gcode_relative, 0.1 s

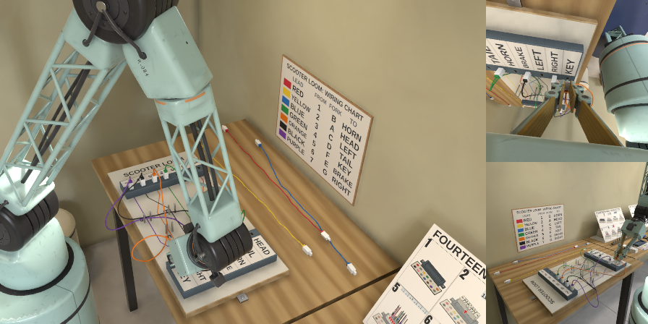R 184 -328 93, 40 54 -74, -80 60 0, 12. Camera -566 -784 1029, 75 30 -59, 39 -92 4

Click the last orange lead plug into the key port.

G91 G1 X0.3 Y-0.2 Z0.1 A0.0 B0.0 C-0.2 S0.0
